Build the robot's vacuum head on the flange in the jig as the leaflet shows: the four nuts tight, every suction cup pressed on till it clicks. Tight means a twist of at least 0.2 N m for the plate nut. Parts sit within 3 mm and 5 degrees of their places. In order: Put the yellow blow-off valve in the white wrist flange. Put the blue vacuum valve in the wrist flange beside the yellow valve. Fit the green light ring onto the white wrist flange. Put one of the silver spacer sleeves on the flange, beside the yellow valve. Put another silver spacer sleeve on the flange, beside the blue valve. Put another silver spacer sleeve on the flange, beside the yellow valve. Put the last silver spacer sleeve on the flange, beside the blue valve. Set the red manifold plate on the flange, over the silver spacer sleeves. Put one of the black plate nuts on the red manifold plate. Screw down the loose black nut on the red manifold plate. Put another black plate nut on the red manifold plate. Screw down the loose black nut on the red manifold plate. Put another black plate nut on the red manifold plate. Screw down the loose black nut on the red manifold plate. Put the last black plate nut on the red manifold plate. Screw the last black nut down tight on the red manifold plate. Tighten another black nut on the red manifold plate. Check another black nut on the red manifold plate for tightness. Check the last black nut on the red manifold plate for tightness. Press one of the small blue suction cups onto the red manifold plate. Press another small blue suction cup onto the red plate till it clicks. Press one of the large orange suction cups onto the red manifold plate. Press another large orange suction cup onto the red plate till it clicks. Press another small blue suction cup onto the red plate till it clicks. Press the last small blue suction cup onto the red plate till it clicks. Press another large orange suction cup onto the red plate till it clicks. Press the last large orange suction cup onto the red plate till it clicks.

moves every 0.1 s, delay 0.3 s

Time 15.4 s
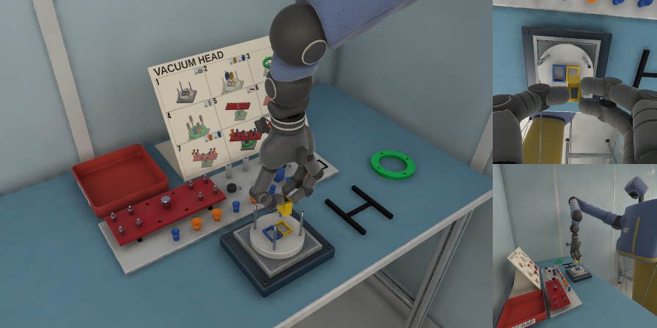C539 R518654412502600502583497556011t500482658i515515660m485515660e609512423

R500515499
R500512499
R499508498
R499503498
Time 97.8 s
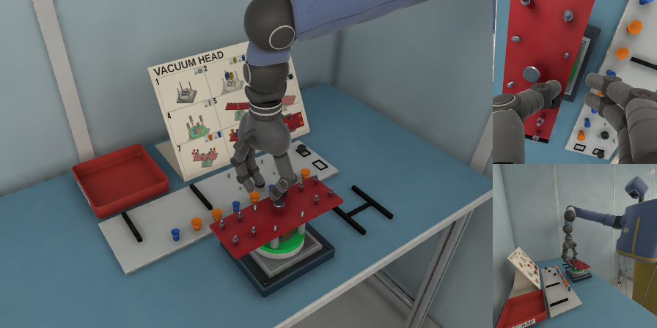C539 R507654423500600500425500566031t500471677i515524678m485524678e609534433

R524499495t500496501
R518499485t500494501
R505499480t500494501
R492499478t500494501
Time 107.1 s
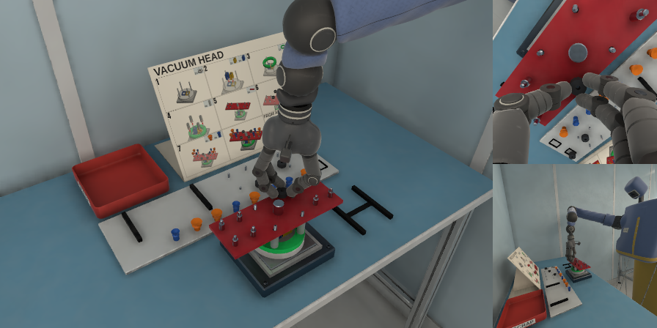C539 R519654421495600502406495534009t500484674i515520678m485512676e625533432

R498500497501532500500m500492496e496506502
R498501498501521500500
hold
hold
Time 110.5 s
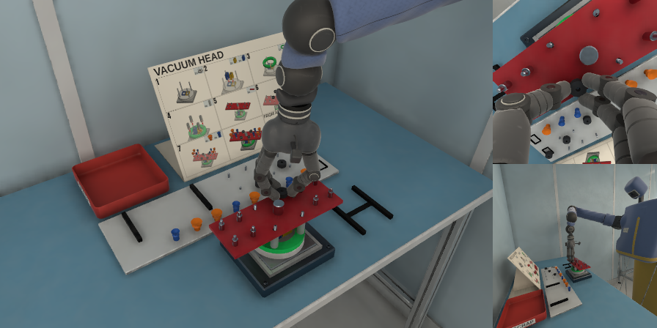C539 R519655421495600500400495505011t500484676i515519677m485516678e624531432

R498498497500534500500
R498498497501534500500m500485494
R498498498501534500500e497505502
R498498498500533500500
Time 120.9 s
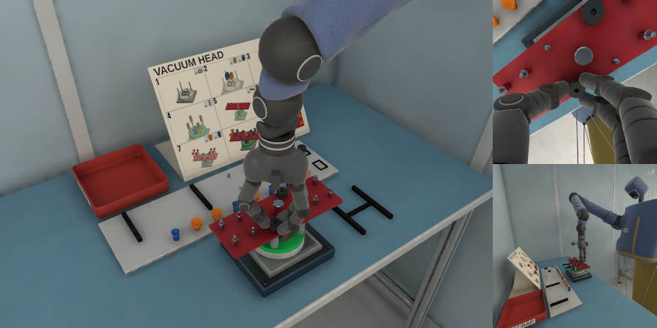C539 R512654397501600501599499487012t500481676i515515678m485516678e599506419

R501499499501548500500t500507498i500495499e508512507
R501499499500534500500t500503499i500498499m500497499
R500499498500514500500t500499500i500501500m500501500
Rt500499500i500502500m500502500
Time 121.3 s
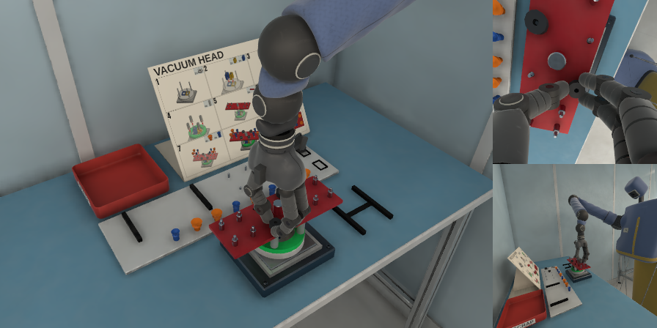C539 R513654398501600499566499425012t500481676i515515678m485516678e601511422

Rt500498500i500503500m500503500
Rt500497500i500504500m500504500
R500499499t500494500i500508500m500506500
hold
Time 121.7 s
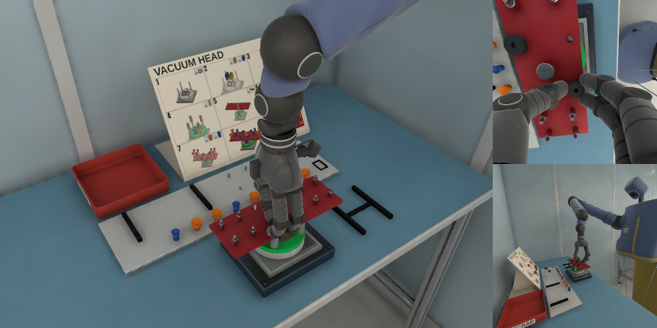C539 R513654398501600499541499409015t500479677i515516678m485517678e603513423

Rt500498500
hold
Rm500501500
R500498497500491500500
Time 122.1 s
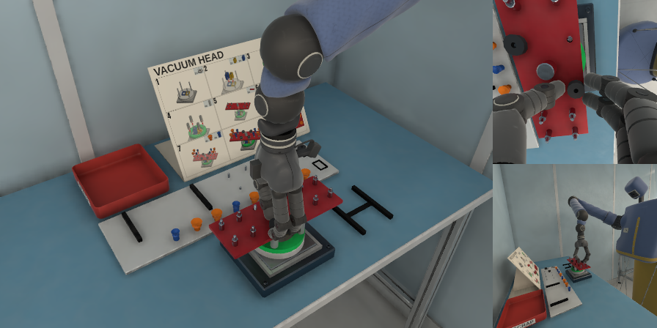C539 R513654398501600499541499409026t500474677i515523678m485523678e603513423

R502498496500478501500
R503499495501472501500e501494497
R503499495501472501500e500493496
R509498497500481500500
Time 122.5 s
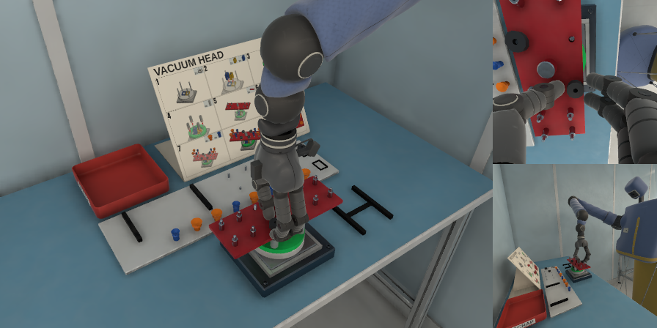C539 R513654397501600499550499413028t500474677i515525678m485524678e603512423

R521498500500492500500
R527499497t500504499
R524500488t500507498
R510499480t500508498
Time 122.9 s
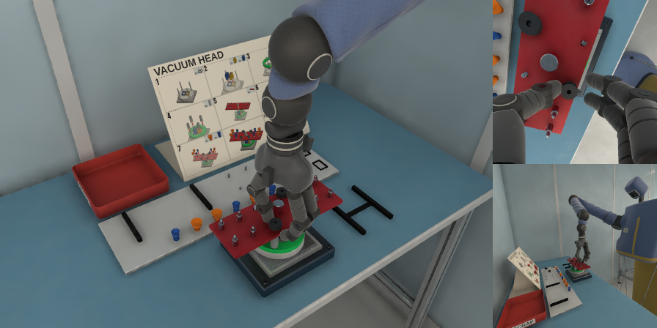C539 R516654397500600500575500434033t500470678i515525678m485524678e604510422

R496499477t500506499e489498499
R483500481t500502500e478499499
R474500488t500499501e474501499
R474499499t500495501
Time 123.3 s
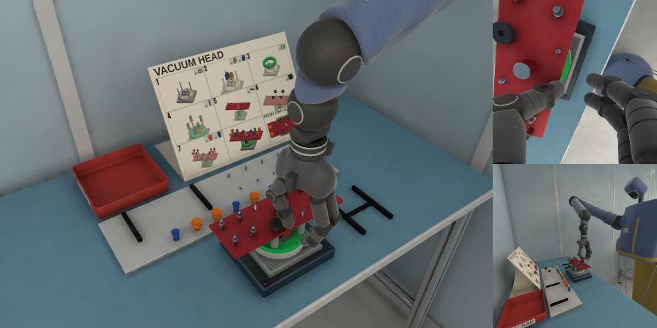C539 R524654392499600500576501435026t500476676i515525678m485525678e611510422

R479499509t500493502
R491499517t500493502
R504499519t500495501
R516499516
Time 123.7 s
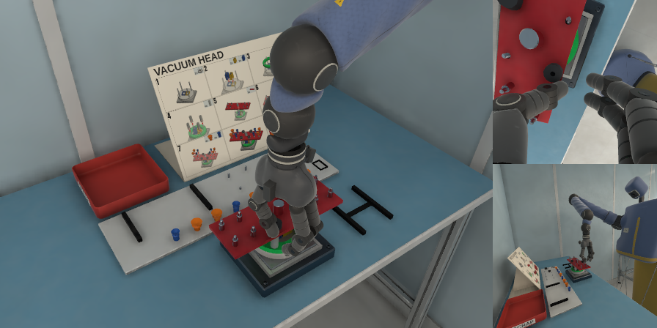C539 R514654389500600500576500435025t500477676i515525678m485525678e601509421

R524499510e527501503
R526499499t500504499e525499501
R522499488t500507499e517499500
R510499480t500508498
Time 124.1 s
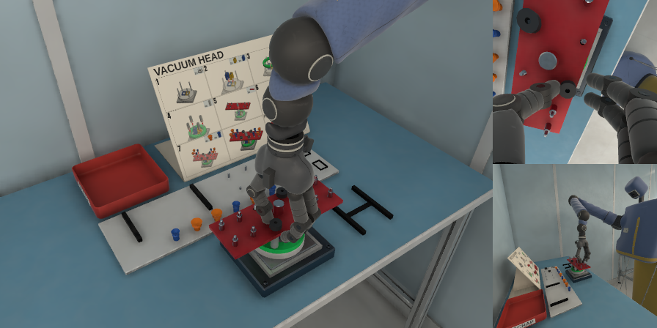C539 R517654397500600500576500435034t500468678i515525678m485525678e604510422

R496498477t500507498
R483499480t500504499
R474500487
R474500498t500497502
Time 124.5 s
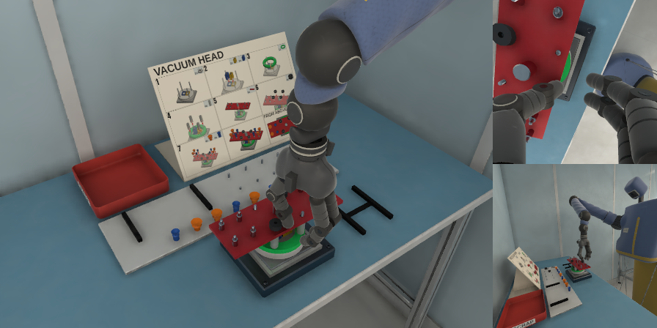C539 R524654392499600500575501434027t500475676i515525678m485525678e611509422

R478500509t500494502e487502500
R490499517t500493502
R504499519t500494502
R517499517t500495501
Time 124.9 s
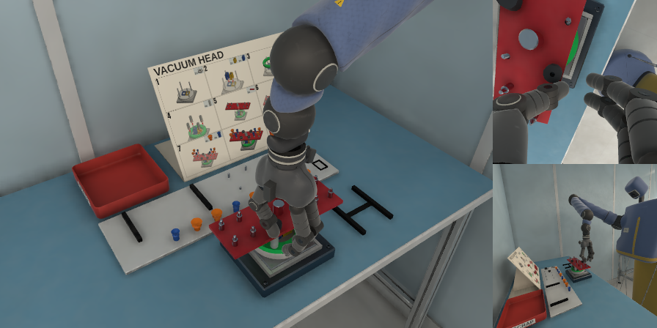C539 R514654389500600500576500435023t500479675i515525678m485525678e601509421

R526499510
R526499499t500503499
R522499488t500506499e517498500
R510499480t500508498
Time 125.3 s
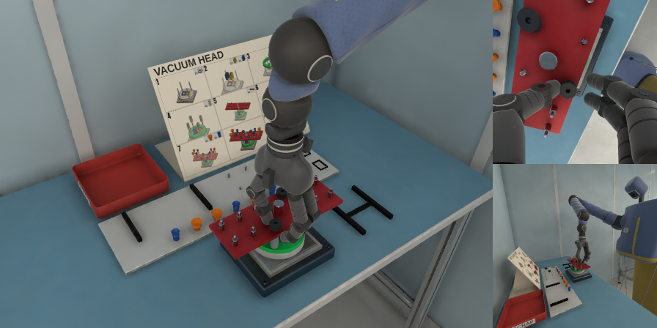C539 R517654397500600500576500435034t500468678i515525678m485525678e604510422

R496498477t500507498
R483499481t500503499
R474500487
R473500498e478502499
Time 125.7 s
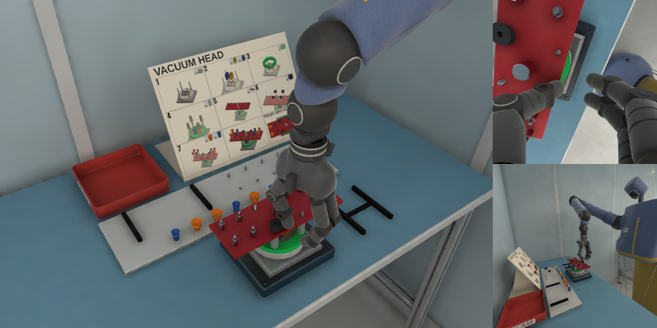C539 R524654392499600500575501434027t500475676i515525678m485525678e611509422

R478500508t500494502e486502500
R490499517t500493503e500504502
R503499520t500494502e513504504
R507498516t500496501
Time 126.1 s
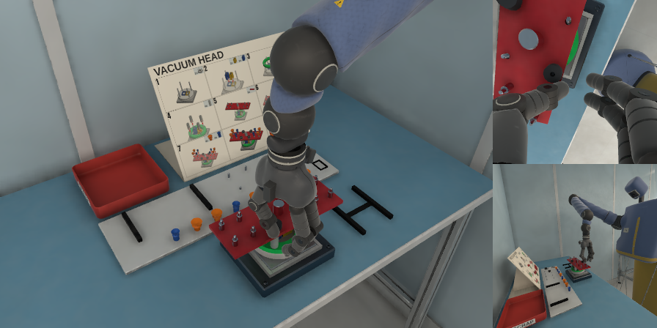C539 R514654389500600500576500435023t500479675i515525678m485525678e600509421

hold
Rt500501500
R499499498t500502500
R500499498t500503499
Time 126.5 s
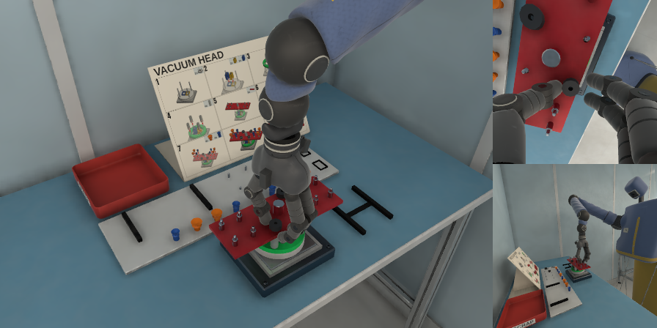C539 R514654396500600500576500435031t500471678i515525678m485525678e602510422

R509499500t500503499
R521499502t500503499
R526499497t500505499
R523499488t500508498
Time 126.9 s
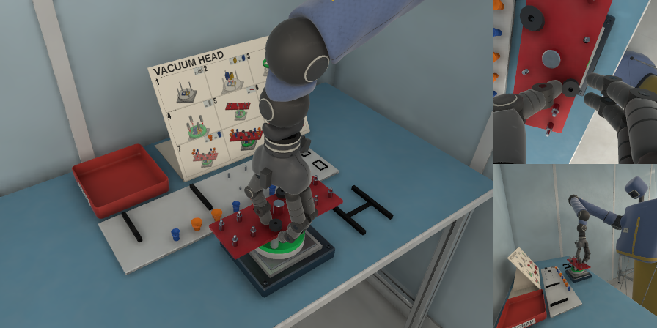C539 R514654396500600500576500435031t500471678i515525678m485525678e603510422

R510499480t500509498e503498499
R496499477t500506498
R483499481t500501500
R475500488t500497501
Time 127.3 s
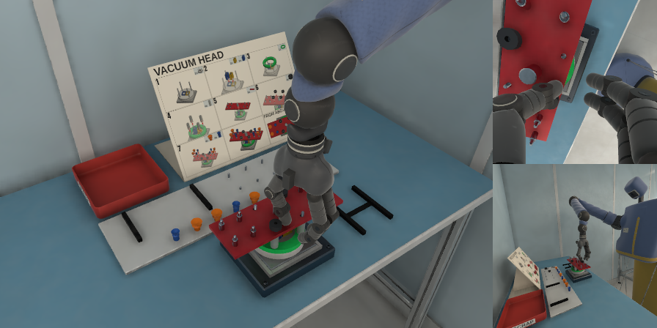C539 R524654394499600500575501434028t500474677i515525678m485525678e611510422

R475500499t500494502
R479500509t500493502e487503500
R490499517t500493502e500502501
R503498520t500495501e513503503
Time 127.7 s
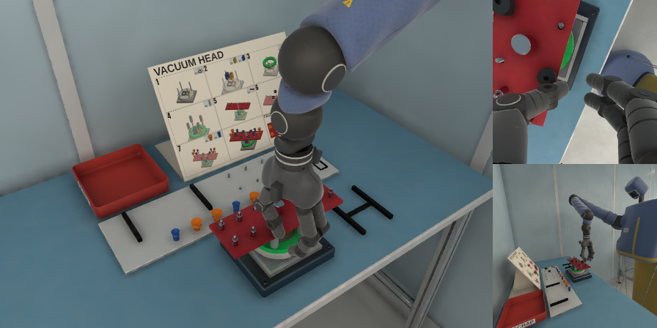C539 R517654387500600500576500435022t500480675i515525678m485525678e603509421

R516498517e524503504
R525499510e528502503
R526499499t500504499
R522498488t500506499
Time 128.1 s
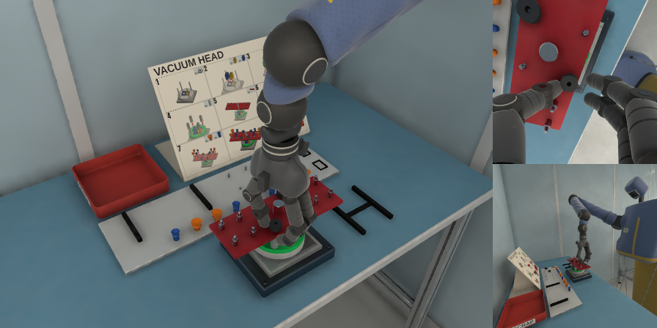C539 R514654395500600500576500435032t500470678i515525678m485525678e601509421

R510499480t500507498
R496499477t500507498
R483499480t500504499
R474500487e473500499
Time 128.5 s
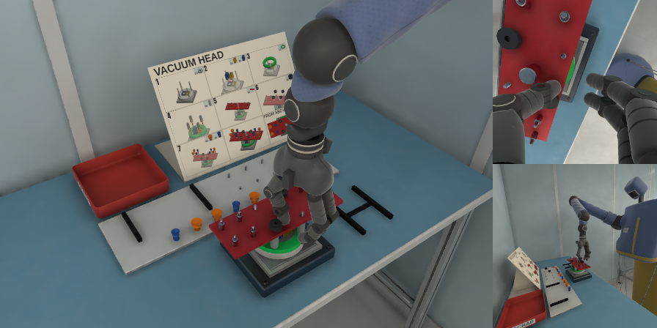C539 R524654395499600500575501434032t500470677i515525678m485525678e611509422

R473500498t500497502e477501499
R478500508t500494502e487503501
R490499516t500493502
R504499520t500493502
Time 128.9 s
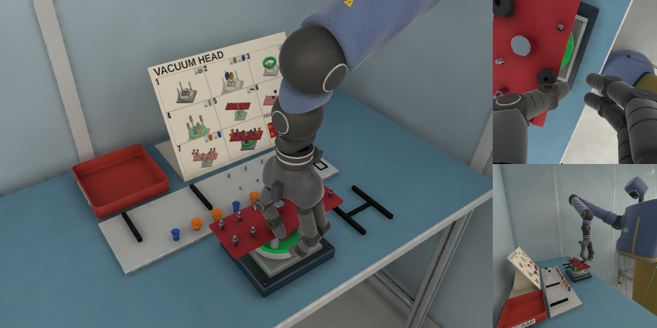C539 R517654388500600500576500435022t500480675i515525678m485525678e603509421

R516498517t500495501
R525499510
R526499499t500503499e525500501
R522499489t500507499e517498499
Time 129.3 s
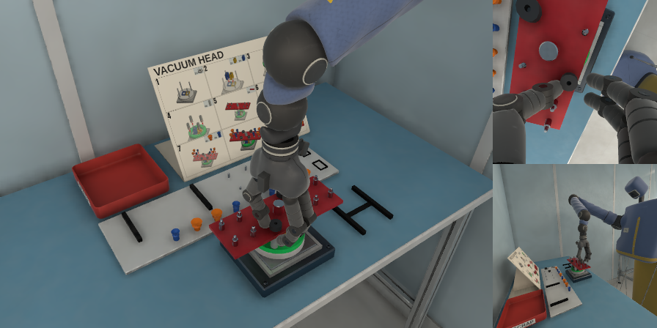C539 R514654395500600500576500435032t500470678i515525678m485525678e601510421

R510499481t500508499
R496499477t500508498
R483499479t500505499
R474499487
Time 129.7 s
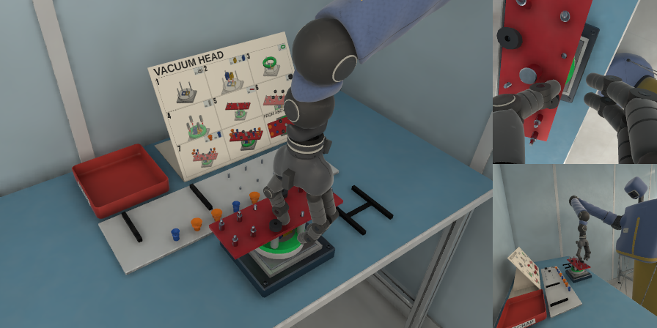C539 R524654395499600500575501434032t500470678i515525678m485525678e611509422

R474500498t500497501
R478500508t500494502e486502500
R491499516t500494502
R504498520t500493501
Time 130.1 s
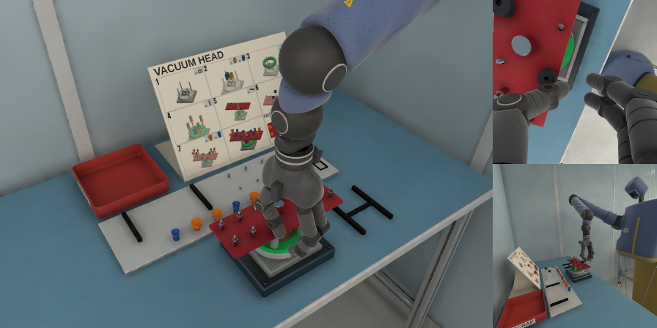C539 R517654388500600500576500435022t500481675i515525678m485525678e603509421

R516498517t500495501
R525499510
R527499500t500503499
R522499489t500507498e517499500
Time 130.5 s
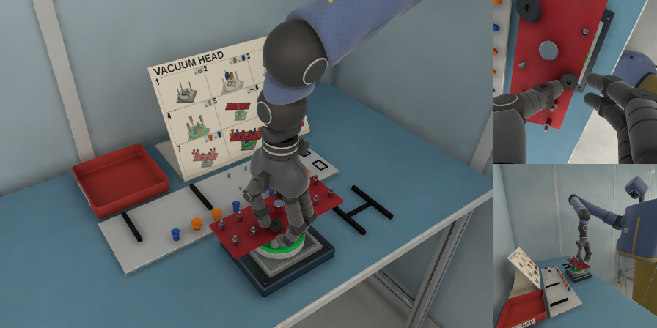C539 R514654395500600500576500435032t500471677i515525678m485525678e601509421

R510499480t500508498e502498499
R496499476t500507498e489499499
R483499480t500504499e479500500
R474500487e474502500
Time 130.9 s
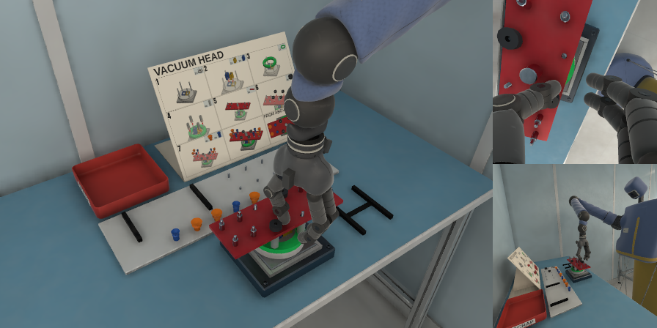C539 R524654395499600500575501434032t500471677i515525678m485525678e611509422

R474500498t500498501e479503500
R479500508t500495502e488505501
R490498517t500494502e501504503
R502499520t500495502e512504504
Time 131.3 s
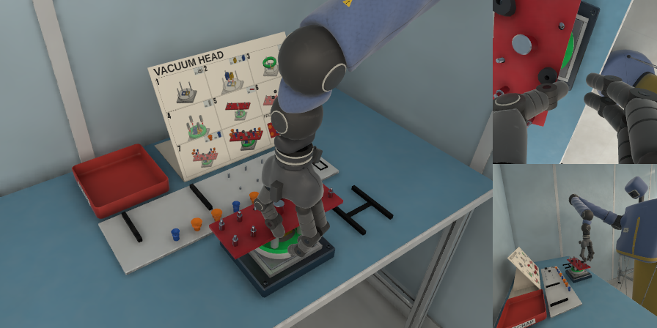C539 R517654388500600500576500435023t500479675i515525678m485525678e602508421

R506499515t500496501
R505499506
Rt500501500
Rt500502500
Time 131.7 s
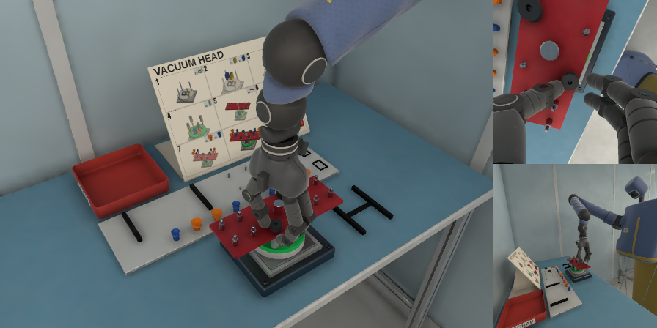C539 R514654395500600500576500435030t500472677i515525678m485525678e601509421

Rt500502499i500498500m500498500
R497499500499487498500t500505498i500497499
R493499503498468496500t500512496i500493498m500493498e484496496
R492500503498461496500t500518494i500489496m500489496e480492493
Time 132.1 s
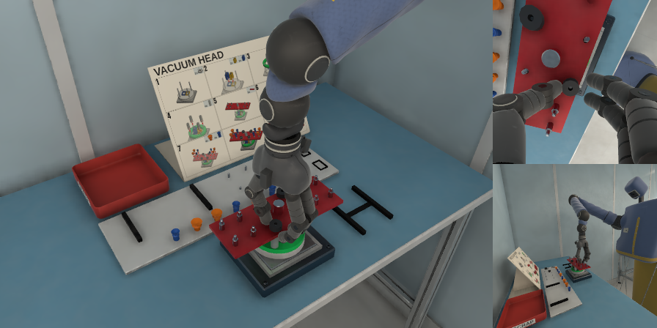C539 R514654396500600500576500435031t500471678i515525678m485525678e602509421

R495500500499464498500t500516494i500489496m500489496e486492494
R499499498499475500500i500490496m500492497
R500499498500488500500t500514494i500486495m500488496
Rt500511495i500488496m500491497
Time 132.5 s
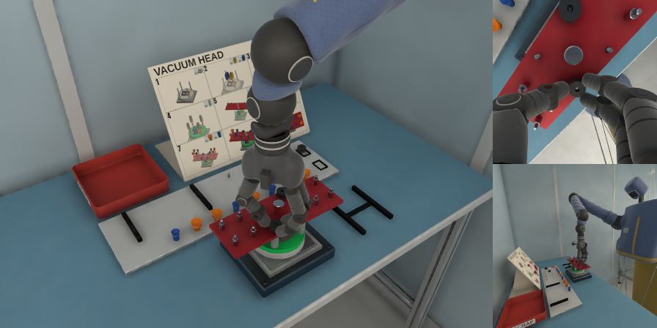C539 R512655397505600499596495473014t500482674i515519676m485518676e596507419

Rt500509497i500490497m500492498
Rt500511497i500489497
Rt500513495i500487496m500490497
R500499499500509500500t500511496i500489497m500491497
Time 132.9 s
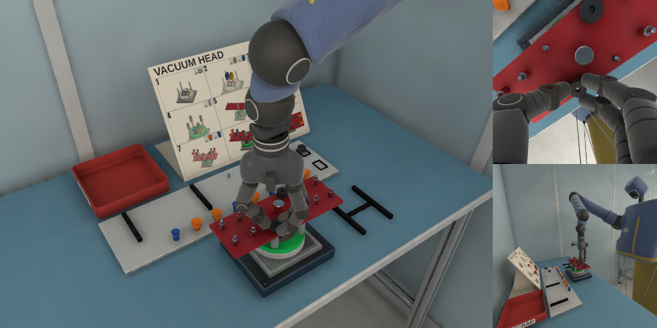C539 R512655397505600500599495489011t500483674i515518676m485516676e594506418

R500499500500524500500t500509496i500490496m500492497
R500499500500534500500e509511508
R500499500501538500500t500511496i500489496m500491497
R500499500501539500500t500513494i500488495m500489496
R500499499500538500500t500516493i500486495m500487495e511512507
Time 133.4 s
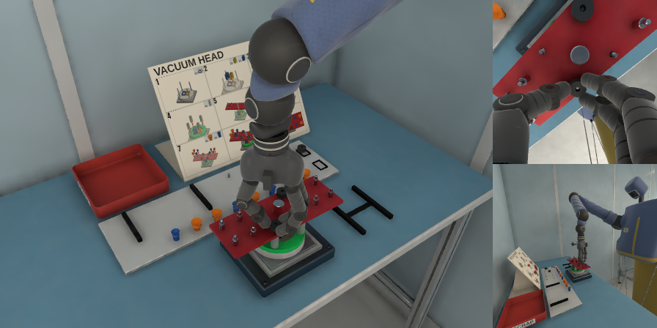C539 R512655397505600499596495473011t500483674i515517677m485517676e596507419

R501499499500538500500t500517492i500485494
R501499499501538500500t500512495i500489496m500491496
R501499499500530500500t500510496i500491497m500493497e508509505
R500499498500515500500t500512495i500489496m500491497
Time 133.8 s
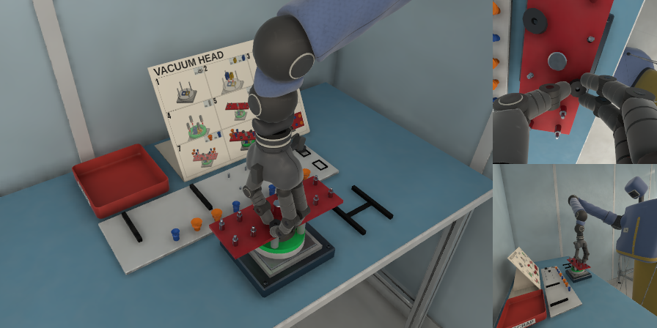C539 R512655398503600496566495425011t500483674i515517677m485516676e600511422

Rt500515494i500488495m500488496
Rt500517492i500486494m500487495
hold
R499499498500498500500t500509497i500493498m500494498
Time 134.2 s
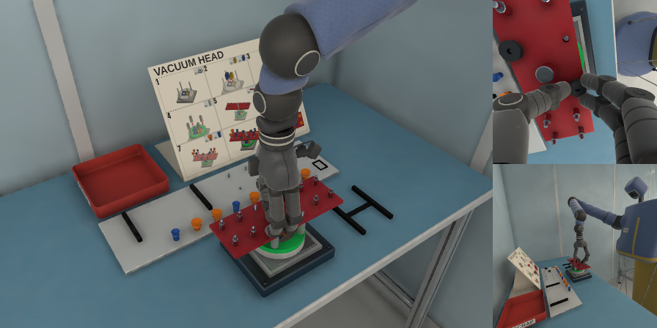C539 R513655398501600495530495405011t500483674i515517677m485516676e604514424

R499499496500495500500t500499500i500500501m500501500
R499499496500487500500t500498500i500502500m500502500
R499499496500476500500t500499500i500502500
R499498497500465500500m500502500
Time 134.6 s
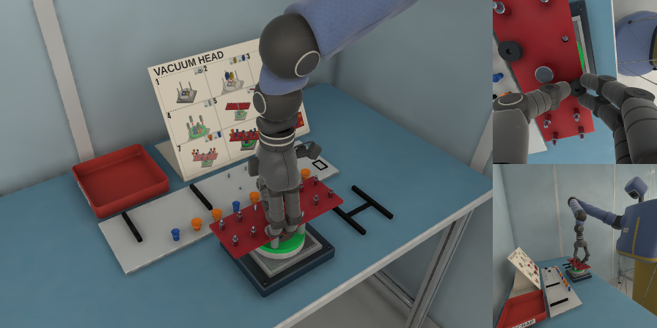C539 R513655398501600495531495405011t500483675i515516676m485516676e604514424

R499498498500456500500e489489493
R500498498500451500500
R500499497500451500500t500502499e488488491
R499499499500458500500
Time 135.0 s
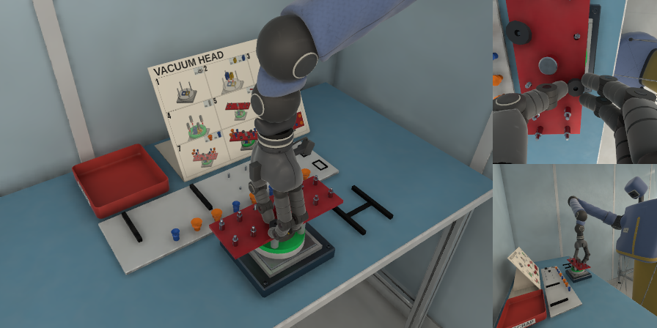C539 R513654397503600496560495420017t500479675i515518677m485518676e601512423

R498499499500469500500
R498500499500481500500t500502499
R499499499500492500500
R499499499
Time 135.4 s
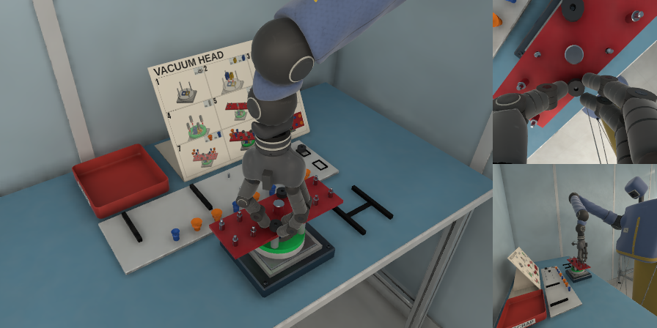C539 R513654397505600499597495477017t500479675i515519677m485518676e596506419

hold
Ri500499499
Rt500501500i500498499m500499500
Rt500507498i500493498m500494499
Rt500512496i500489497m500490497
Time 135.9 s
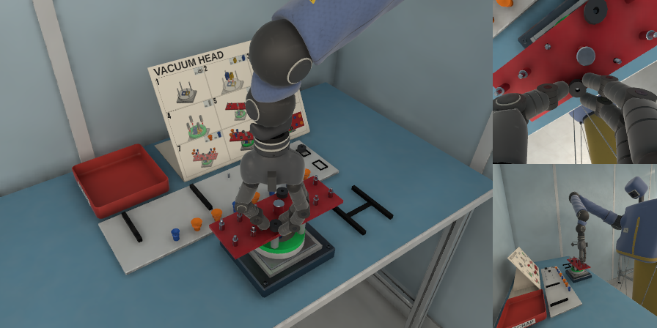C539 R512655397505600500600495494016t500481674i515519677m485519676e595506418

hold
Rt500513495i500488496m500490496
Rt500515494i500487495m500489496
Rt500517493i500485494m500487495
Rt500517492i500484494m500486495
R500498499500507500500t500518492i500483494m500485495
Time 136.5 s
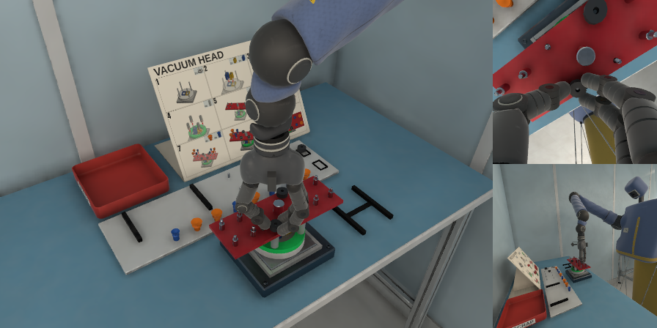C539 R512655397505600500600495494011t500483674i515518677m485516676e595506418

R500498499500522500500e505506504
R500499500500533500500
R500499500500537500500
R500499499500531499500e507509506
R500499499501516499500
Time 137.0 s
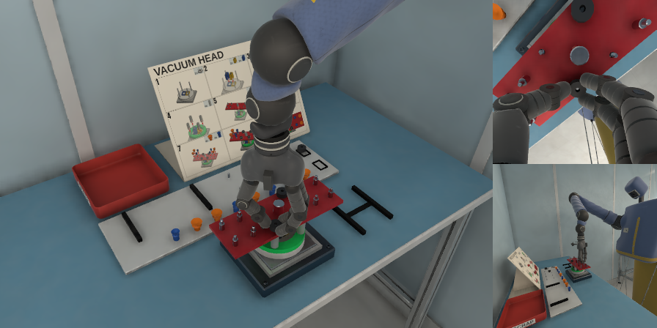C539 R512655397505600499596495473010t500483674i515516677m485516677e596507419

R499498498501505500500
Ri500487495m500485494
R500499498
hold
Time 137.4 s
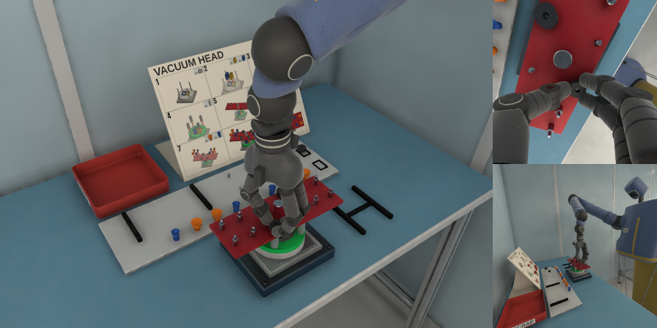C539 R512655398504600497581495441010t500483674i515515677m485516677e598510421

R500499498500507500500
R500499499500522500500
R500499499500527500500
R500499499500516500500
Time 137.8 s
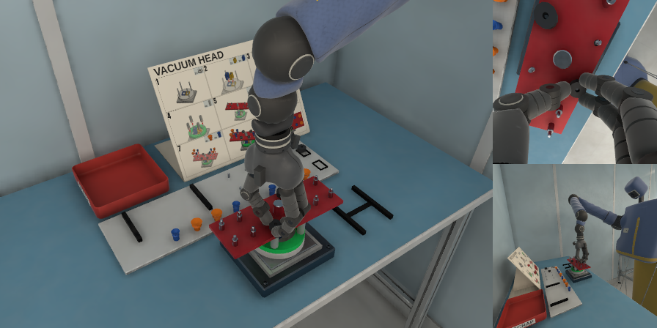C539 R512655398504600497580495440010t500483674i515515677m485516677e599510421

hold
hold
R500499498501517499500e503503503
R501499498501531499500
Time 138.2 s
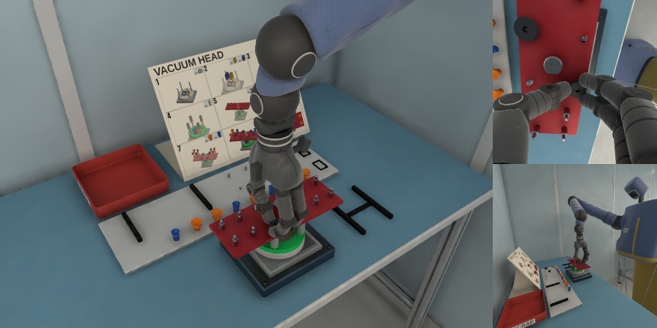C539 R513655398503600496561495421010t500483674i515515677m485517677e601513423

R500499498500523500500
hold
R499499498500502500500
Ri500488495m500484493
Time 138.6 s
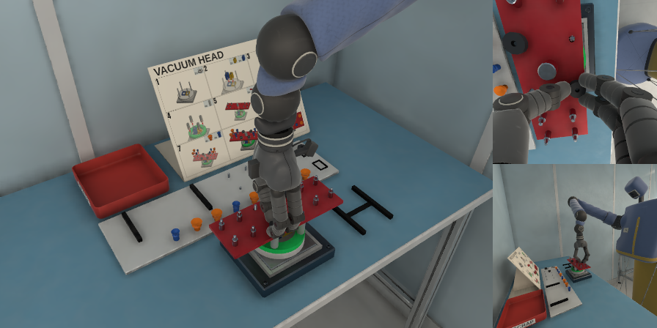C539 R513655398502600496539495408010t500483674i515514677m485516677e602514424

Rt500514494i500491497m500488495
R501499497500498500500t500505498i500497499m500496498
R502498497500493500500t500499500i500501500m500501500e500497498
R501498497500483500500t500498500i500502500m500502500
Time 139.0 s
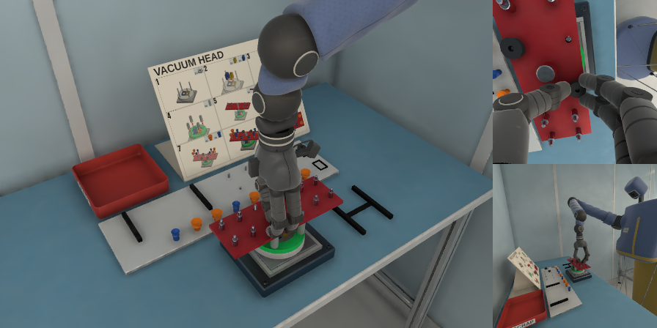C539 R513655398502600495536495407010t500483674i515514677m485517677e603515424

R500498497500472500500t500499500i500503500m500503500
R499498498500462500500e490491494
R498499498500455500500t500501499
R498499497500453500500e487489492
